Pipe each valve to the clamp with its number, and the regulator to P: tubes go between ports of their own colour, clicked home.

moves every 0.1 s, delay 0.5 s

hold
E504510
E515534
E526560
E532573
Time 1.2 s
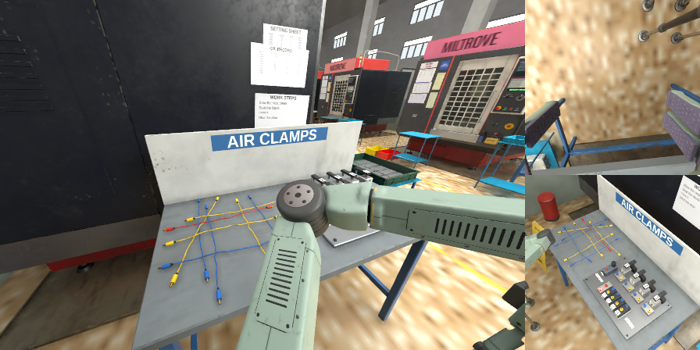C526 R599596280500600500403500478120e522554323 E488525

E528563
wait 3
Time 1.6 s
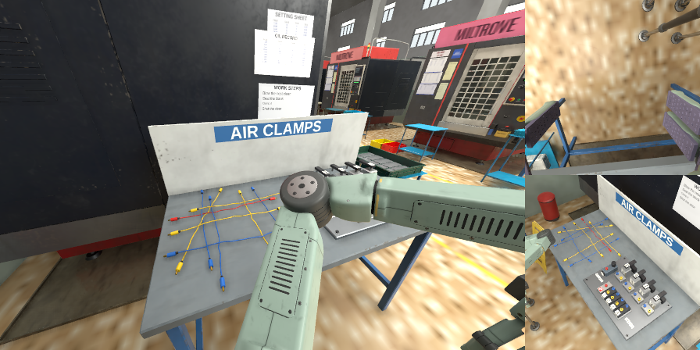C530 R601594277500600500402500481120e526553323 E489529

hold
hold
hold
hold
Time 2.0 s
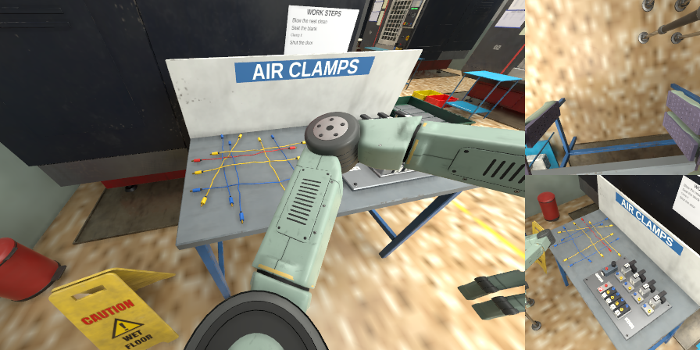C544 R606588268500600500400500492120e536547322 E496543

B501499500
B503494500
B508487500
B512480500
B516473500
B519467500
B521464500
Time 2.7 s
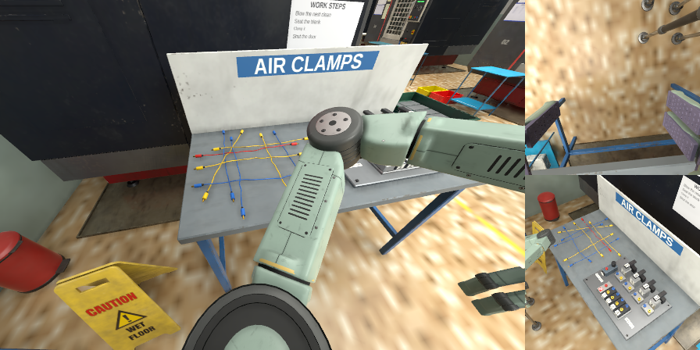C545 R606588267500600500400500492120e536546322 E496544

B523462500
B524461500
B525459500
B523461500
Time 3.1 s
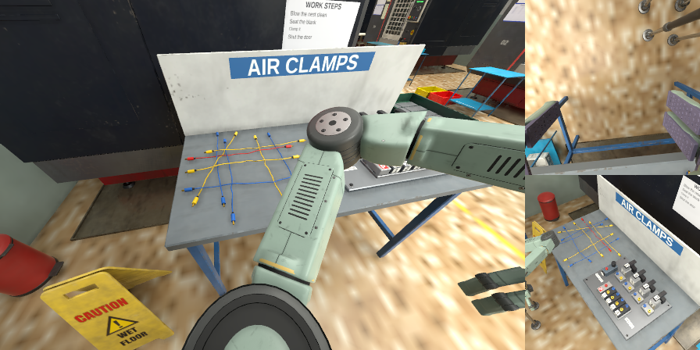C545 R606588267500600500400500492120e535546321 E496544

B521464500
B519468500
B516474500
B512479500
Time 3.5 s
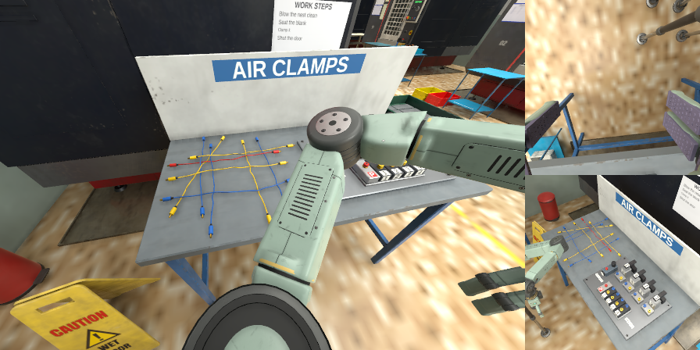C545 R606588267500600500400500492120e535546320 E496544

B508486500
B504493500
hold
hold
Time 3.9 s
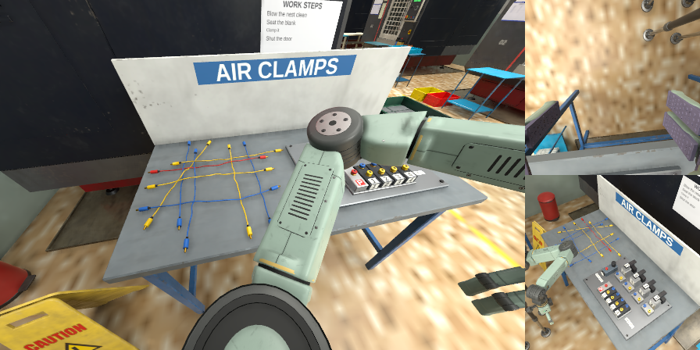C545 R606588267500600500400500492120e535546321 E496544

hold
hold
R487499508500496500500
R472497518500491499500
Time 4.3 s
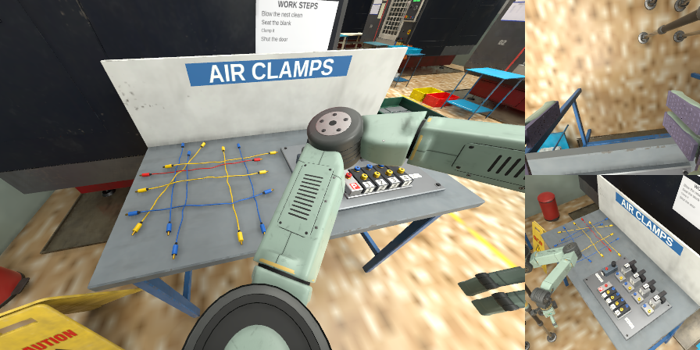C545 R606588267500600500400500492120e536546322 E496544

R457495527500484498500
R447494533500479498500
R443494536499475497500
R442494536499472497500
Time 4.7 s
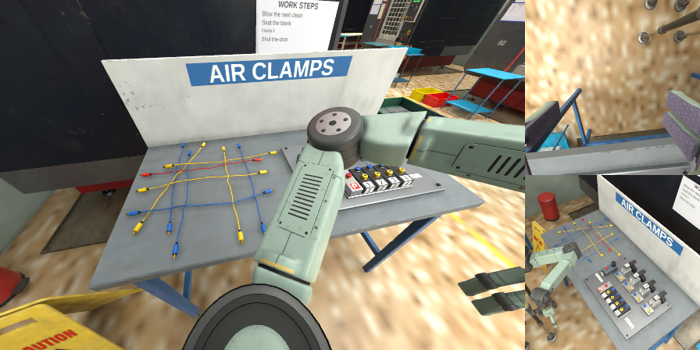C545 R606588268500600500400500492120e536546322 E496544

R442494536500469498500
R442494536500467498500
R442494536500465497500
R442494536500464497500e424512477
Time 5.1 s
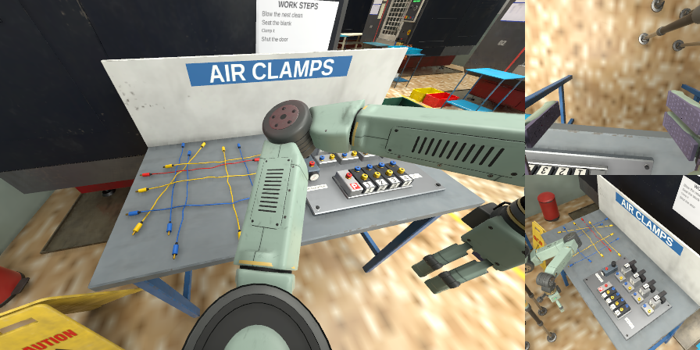C545 R586586279504600500406504467120e516546328 E496544

R442493536500462496500
R442493536500461496500
R444494535500461496500e434495447
R444494535501460496500e441492442
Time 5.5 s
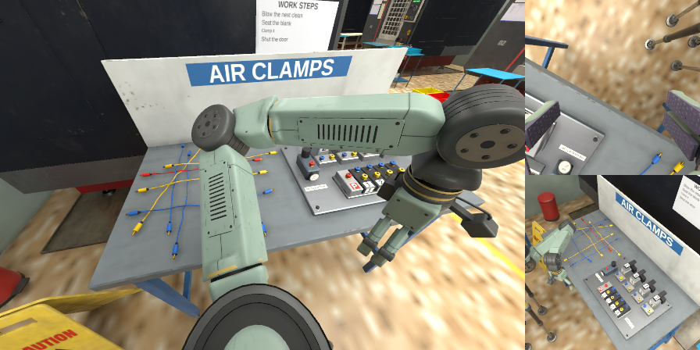C545 R561583295509600503431508428120e481548328 E496544

R446494533501461496500e453488439
R445494535501461496500e460489439
R445494535502461496500
R444494535502461496500
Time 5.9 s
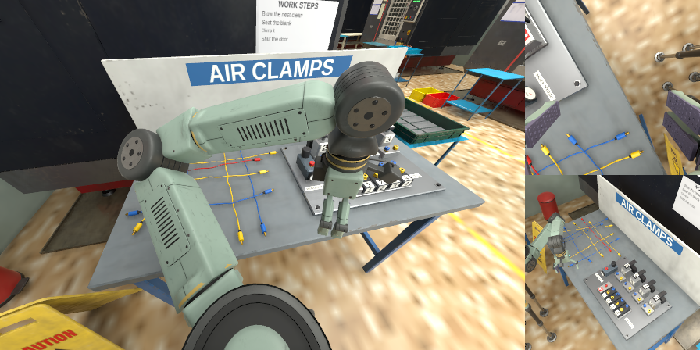C545 R537581310513599508480511403120e449553315 E496544

R444494535502461495500
R443493536503462495500
R442493537503463496500
R442494537503464496500
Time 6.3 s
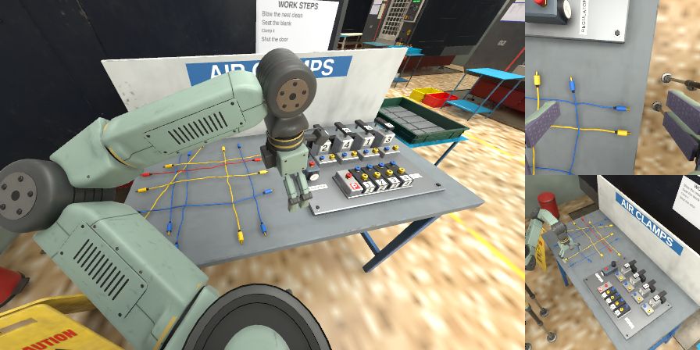C545 R513578324512598516538511408120e427550289 E496544

R441494538504465496500
R442494537504468497500
R443494537504471497500
R443494538504473497500
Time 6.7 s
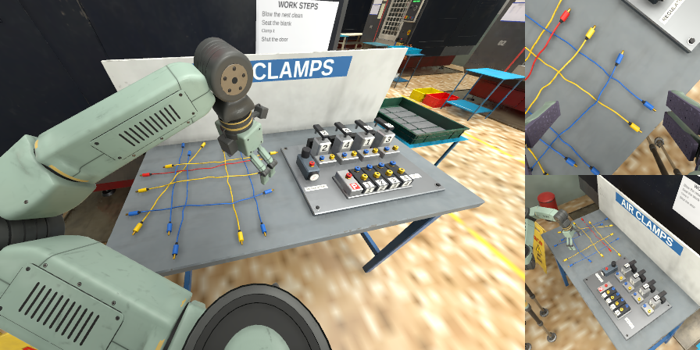C545 R489576339508597525582508443120e419550272 E496544

R453495532503480498500e502502510
R463495526502486499500e501507513
R473497519502490500500
R481498514501493501500
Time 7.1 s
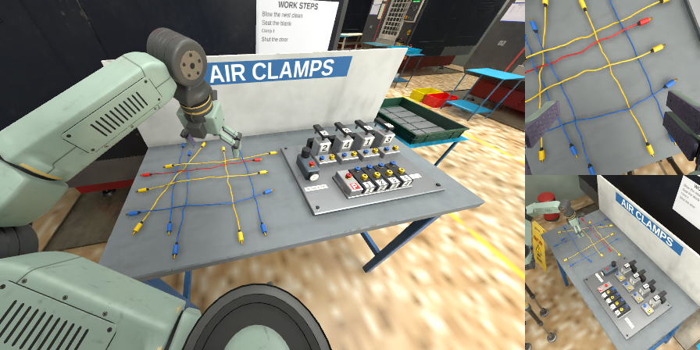C545 R463573354500595531599504490120e418548265 E496544

R492499508501497501500
hold
hold
hold
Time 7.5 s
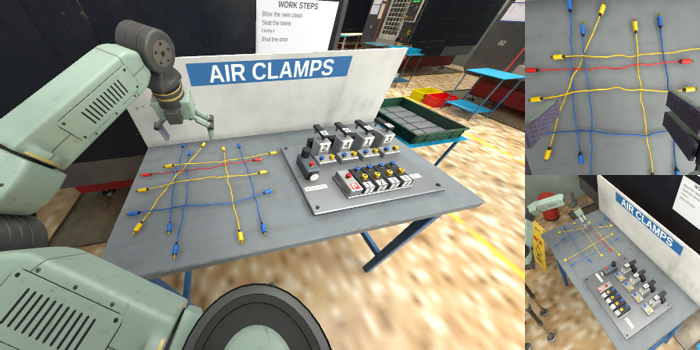C545 R444571366495594533598500518120e418549267 E496544

R519504502500493495460
R538509504500484488460
R549515505499476483460
R550519505497471480460
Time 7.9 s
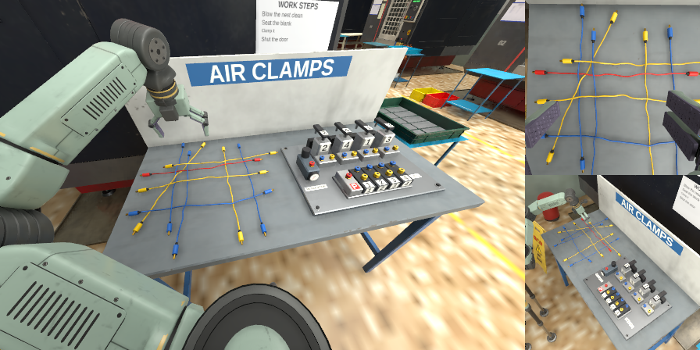C545 R440571369492594533597500522120e419549269 E496544

R547520505495468479460
R543520505494467479460
R539519504492467479460
R538520503491467480462
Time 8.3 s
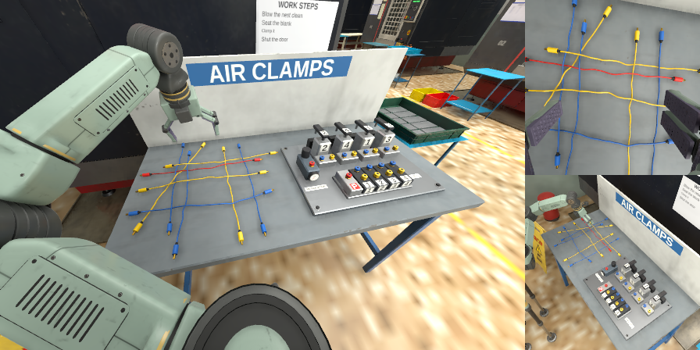C545 R451573370498595533592489537113e419549272 E496544

R538521504489467482500
R538524504488467483500
R534526504489471485500e504512515
R528528503490476488500
